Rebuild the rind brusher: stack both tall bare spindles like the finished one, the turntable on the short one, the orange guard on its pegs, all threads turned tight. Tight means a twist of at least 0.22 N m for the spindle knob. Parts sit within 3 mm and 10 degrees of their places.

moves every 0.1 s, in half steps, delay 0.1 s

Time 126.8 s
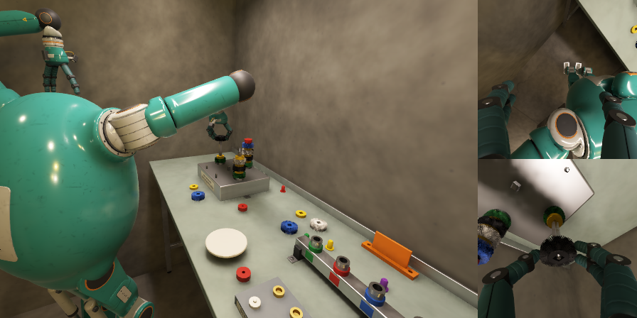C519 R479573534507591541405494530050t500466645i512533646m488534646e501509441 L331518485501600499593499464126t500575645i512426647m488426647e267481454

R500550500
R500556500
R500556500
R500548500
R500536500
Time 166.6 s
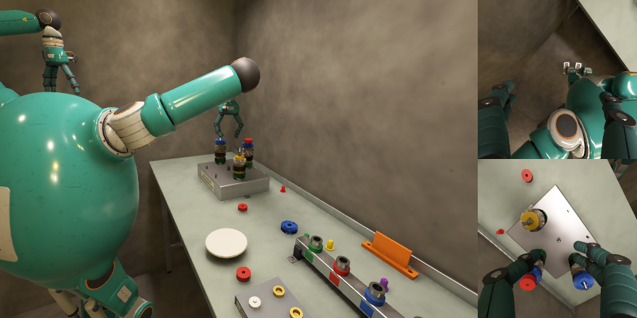C519 R491561500500600500401500516050t500465646i512533646m488533646e503500428 L331518485501600499593499464126t500575645i512426647m488426647e267481453

R531520401
R531520401498496501500
R530524404
R529534406499496498500
R528548412499496498500
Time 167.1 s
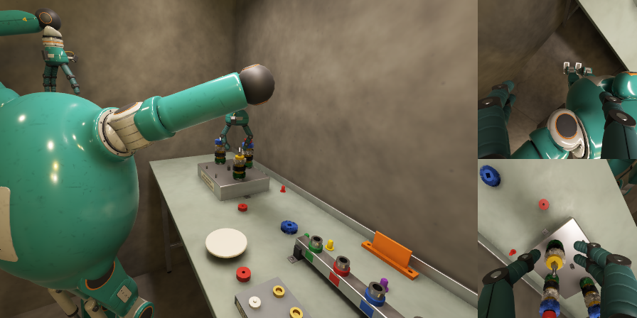C519 R499568473500600500401500512051t500465646i512533646m488533646e510506401 L331518485501600499593499464126t500575645i512426647m488426647e267481453

R527558420498496501500
R522572431498494501500
R517586446
R512594461499496498500
R508598476500496500500
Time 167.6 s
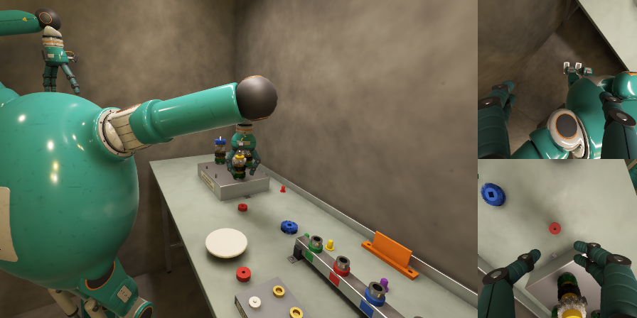C519 R506587454500600500400500508051t500465646i512533646m488533646e509513382 L331518485501600499593499464126t500575645i512426647m488426647e267481453

R504602488500496500500
R502598496500496500500
R502574499
R502548499500498500500
R500524500
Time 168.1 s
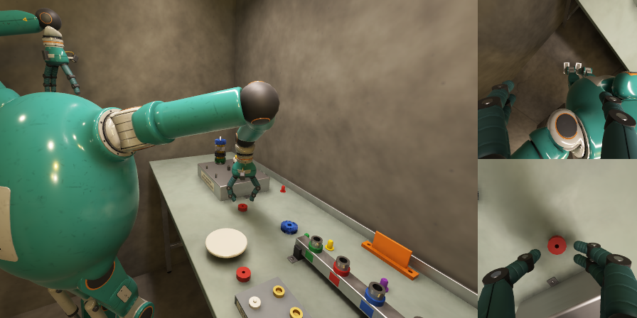C519 R506611451500600499400500505051t500465646i512533646m488533646e511515386 L331518485501600499593499464126t500575645i512426647m488426647e267481453

hold
hold
hold
R501512502502506499500
R503528505502510499500
R502538503
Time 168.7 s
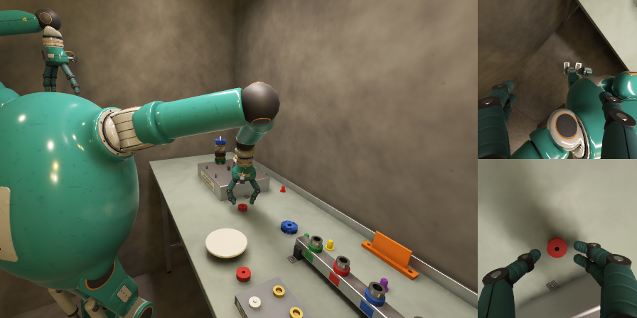C519 R506614451500600500400500506051t500465646i512533646m488533646e511516388 L331518485501600499593499464126t500575645i512426647m488426647e267481453

R501536502
R500524500
R500510500t500505499i500496500m500496500
Rt500512500i500489501m500489501
R500504500499496498500t500512500
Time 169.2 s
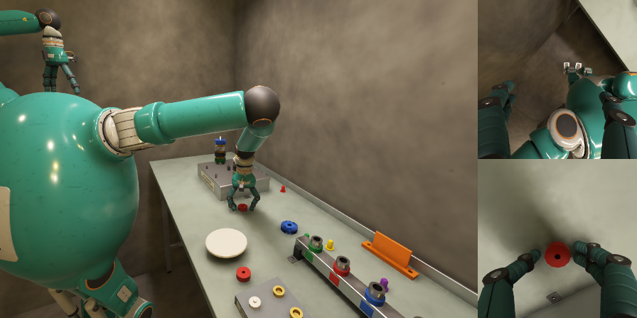C519 R507621452500600500400500509050t500466646i512532646m488533646e512518392 L331518485501600499593499464126t500575645i512426647m488426647e267481453

R502504499499494498500t500511500i500489500m500488500
R503504498499494498500t500505499i500495499m500495499
Rt500514495i500489497m500489497
Rt500522490i500484494m500483494
Rt500521491i500484495
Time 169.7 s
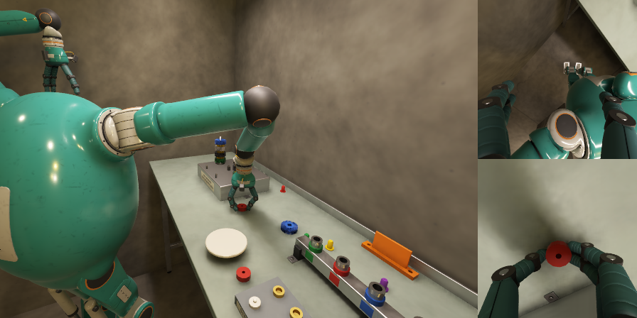C519 R506621452500600500400500505030t500477645i512524646m488524647e513518392 L331518485501600499593499464126t500575645i512426647m488426647e267481453

Ri500483495m500482495
R502500499500498500500t500521492
R499486506500494500500m500481494
R495466515500490500500
R490436525500480500500t500518493i500485495m500484495
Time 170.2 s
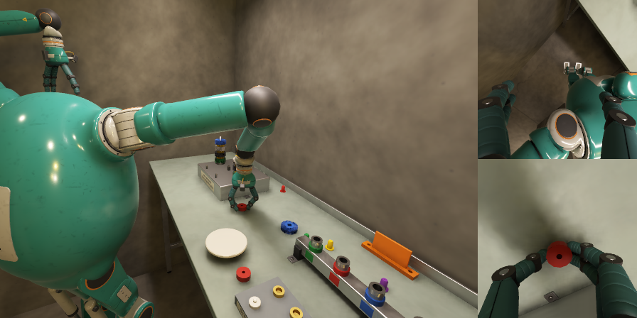C519 R506620453500600500400500503027t500479645i512523646m488524647e512518392 L331518485500600499593499464126t500575645i512426647m488426647e267481453

R487414535500474500500t500514495i500489496m500487496
R486404540500470500500t500513496i500489497
R484402542500468500500m500488497
R484402542500470500500t500516495i500487497m500486496
R484402542500470500500t500518493i500486496m500485495
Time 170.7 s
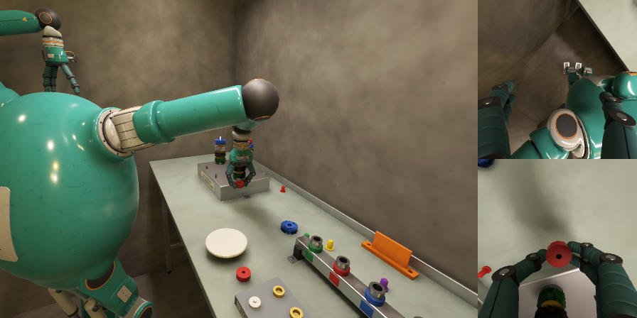C519 R503597462500600501402500478028t500478645i512523646m488523647e511514391 L331518485501600499593499464126t500575645i512426647m488426647e267481453

R485404543500468500500t500520492i500485495m500484495e495478532
R483404547500468500500t500519492e495476539
R480408554500468500500t500516494i500487496m500486496e496474548
R478418558498466501500t500513496i500490497m500488497e495476561
R474424570500464500500t500512496m500489497
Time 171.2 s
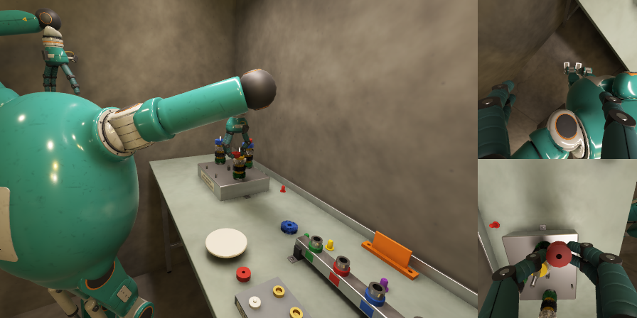C519 R498571474500600501413500450028t500478645i512523646m488523647e510508400 L331518485500600499593499464126t500575645i512426647m488426647e267481453

R472442581500464500500
R468466593500468500500
R465490600500470500500
R463502601502470499500
R463500601502468499500t500515494i500488496m500487496e463496596
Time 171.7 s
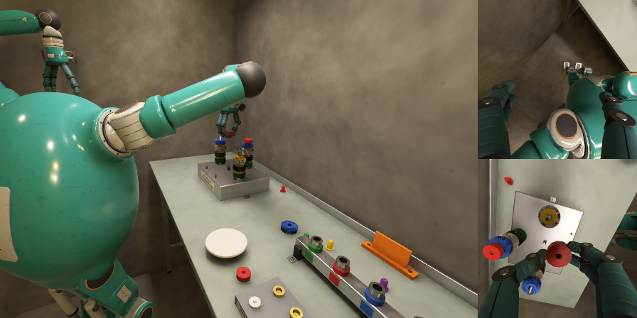C519 R490558497500600500433500425028t500478645i512523646m488523647e506503424 L331518485500600499593499464126t500575645i512426647m488426647e267481453

R465500600502468499500t500517493i500487496m500486495e454498597
R465500600502470499500t500518493i500486496m500485495e448508596
R465500600502470499500e442512593
R466504594500472500500
R475502574502478499500
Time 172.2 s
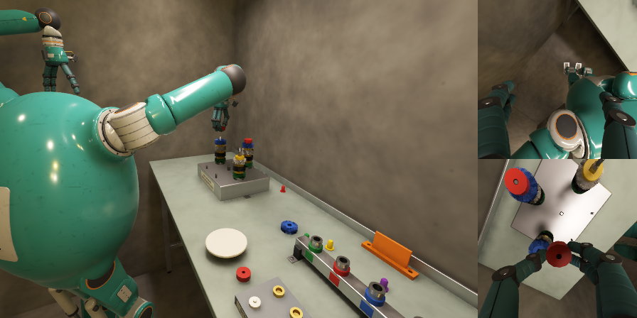C519 R480558525500600500458500409028t500478645i512523646m488523646e492505451 L331518485501600500593499464126t500575645i512426647m488426647e267481453

R484498549502480499500
R493498522502464499500t500515494i500488496m500487496
R499500506502446499500
R503500501502460499500
Rt500513496i500490497m500489497
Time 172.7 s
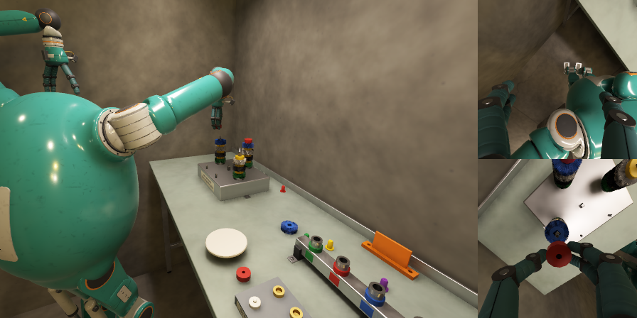C519 R475558536500600500490500400028t500478645i512523646m488523646e483508462 L331518485501600500593499464126t500575645i512426647m488426647e267481453

hold
hold
hold
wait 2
R499500498
hold
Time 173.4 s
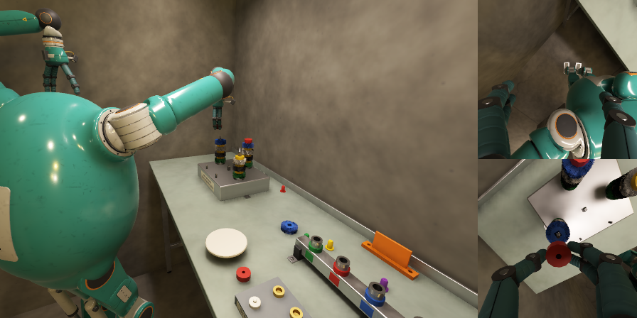C519 R476558537500600501496501400028t500478645i512523646m488523646e483508462 L331518485501600499593499464126t500575645i512426647m488426647e267481453

hold
hold
R510514501
R517528501
R517534501e506510498
R510534501e504508499
